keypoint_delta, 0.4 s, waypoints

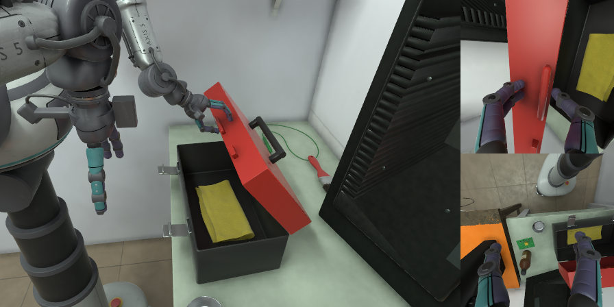R -132 231 271, 0 100 0, -18 0 98, 83, tips 0 -50 96, 8 49 97, -8 49 97. L 3 329 588, 77 61 19, -59 79 -15, 31, tips 0 22 96, 8 -20 97, -8 -20 97. Camera 634, 4 57 82, 100 -6 0

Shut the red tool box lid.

Rt500500500i500500500m500500500 L497502498490515498515480503t500514500i500488500m500488500
